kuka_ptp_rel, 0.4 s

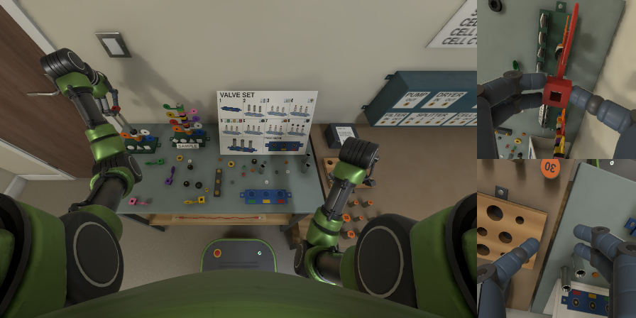R joints 20 -3 137 -29 -102 -147, 384 -389 915, 0 0 -100, -38 93 0, 38, tips 0 -28 145, 12 27 147, -12 27 147. L joints 29 44 83 14 -94 160, 646 507 1004, -9 0 -100, 99 6 -9, 21, tips 0 20 129, 12 -18 130, -12 -20 130. Torso joints 562. Base. Head 0 60. Camera 101 1 1551, 50 0 -87, 0 -100 0

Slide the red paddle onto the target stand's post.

R: PTP_REL {A1 -0.08, A2 0.05, A3 -0.08, A4 -0.06, A5 -0.01, A6 0.04}
R: GRIP(37.7)
L: PTP_REL {A1 1.59, A2 -0.87, A3 -4.46, A4 4.30, A5 2.96, A6 0.79}
L: GRIP(6.4)
